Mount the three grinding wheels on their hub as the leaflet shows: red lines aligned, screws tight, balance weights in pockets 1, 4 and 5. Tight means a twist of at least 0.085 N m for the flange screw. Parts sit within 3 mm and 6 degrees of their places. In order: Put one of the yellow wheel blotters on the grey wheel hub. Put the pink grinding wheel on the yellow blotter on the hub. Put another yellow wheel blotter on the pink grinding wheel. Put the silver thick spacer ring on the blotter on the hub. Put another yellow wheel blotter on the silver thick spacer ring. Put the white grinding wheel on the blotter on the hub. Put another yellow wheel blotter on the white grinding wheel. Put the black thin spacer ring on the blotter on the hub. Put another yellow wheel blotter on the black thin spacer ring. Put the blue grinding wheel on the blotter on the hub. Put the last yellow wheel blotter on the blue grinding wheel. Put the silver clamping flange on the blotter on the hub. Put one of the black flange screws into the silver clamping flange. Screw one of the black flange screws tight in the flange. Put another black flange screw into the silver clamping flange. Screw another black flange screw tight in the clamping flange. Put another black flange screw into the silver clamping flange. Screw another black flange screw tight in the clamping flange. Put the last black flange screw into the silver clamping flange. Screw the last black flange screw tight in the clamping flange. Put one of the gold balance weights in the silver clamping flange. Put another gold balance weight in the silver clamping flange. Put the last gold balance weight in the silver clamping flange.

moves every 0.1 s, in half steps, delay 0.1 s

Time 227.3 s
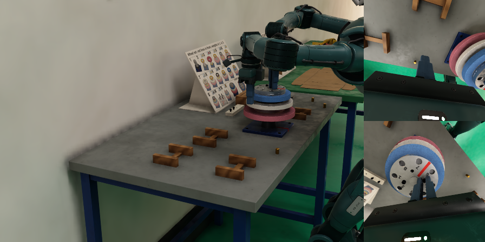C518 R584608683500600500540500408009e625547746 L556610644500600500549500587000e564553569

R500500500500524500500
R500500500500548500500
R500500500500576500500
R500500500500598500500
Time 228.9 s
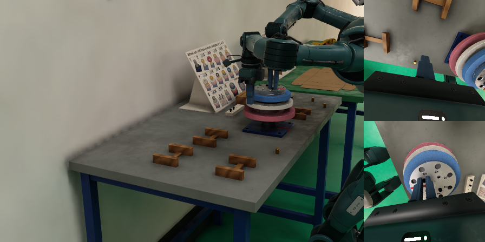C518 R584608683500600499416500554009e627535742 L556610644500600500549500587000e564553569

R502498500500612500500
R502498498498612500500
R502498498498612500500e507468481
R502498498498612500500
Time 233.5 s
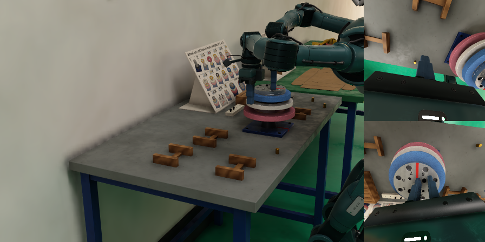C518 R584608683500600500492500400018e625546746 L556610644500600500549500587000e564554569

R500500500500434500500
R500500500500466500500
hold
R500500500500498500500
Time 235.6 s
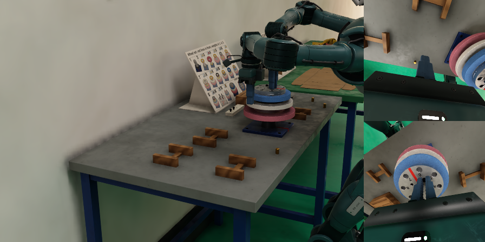C518 R584608683500600500427500432008e626543745 L556610644500600500549500587000e564553569

R500500498498614500500
R500500498498616500500e505474493
R500500498500616500500
R500500498500616500500
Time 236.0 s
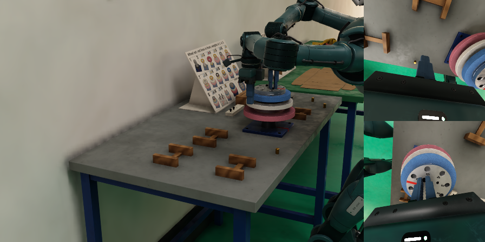C518 R584608683500600500400500509008e627539744 L556610644500600500549500587000e564553569

R500500498500614502500
R500500498498614502500
R498500498498614500500
R498500498498616500500e506470483
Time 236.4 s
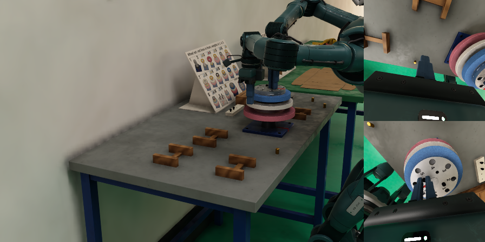C518 R584608683500600500439500579008e627534742 L556610644500600500549500587000e564553569

R498500498500616500500
R498500498500614500500
R498500498498614500500
R498500498498616502500
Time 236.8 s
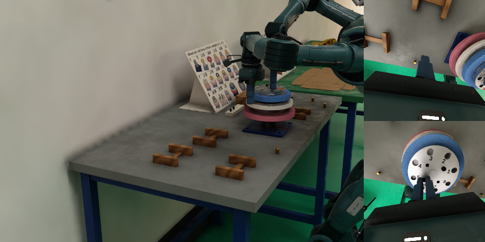C518 R584608683500600500517500599008e629528738 L556610644500600500549500587000e564554569

R498498498500616502500
R498498498500614500500e508462469
R498498498498610500500
R500500500500472500500
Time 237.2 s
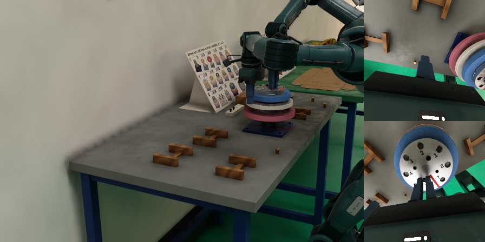C518 R584608683500600500584500554009e630522733 L556610644500600500549500587000e564553569

hold
hold
hold
hold
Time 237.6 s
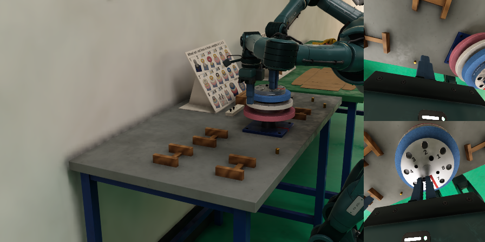C518 R584608683500600500570500571008e630522734 L556610644500600500549500587000e564553569

R498500502500514502500
R498500502500526502500
R498500502500530500500
R498500500500526500500
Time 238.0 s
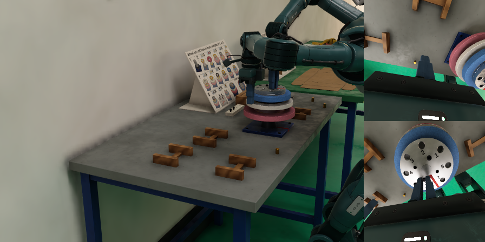C518 R584608683500600500578500563008e630522734 L556610644500600500549500587000e564553569

R500500500500516500500
hold
R500500500
hold
R500500500500500500510
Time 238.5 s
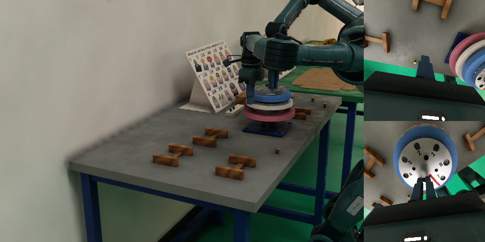C518 R584608683500600500583500555009e631521733 L556610644500600500549500587000e564553569

hold
hold
hold
hold
R500492500
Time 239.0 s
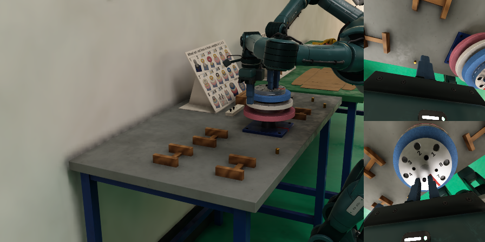C518 R584608683500600500583500555019e631521733 L556610644500600500549500587000e564553569

R500484502500498500500
R494476513500490500500
R486476528500478500500
R475484553500462500500
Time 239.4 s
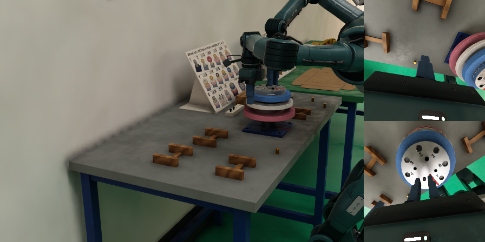C518 R583604685500600500580500559019e632520734 L556610644500600500549500587000e564553569

R466494572500446500500
R462500584502438500500
R461500583502438500504
R461500583502438500500
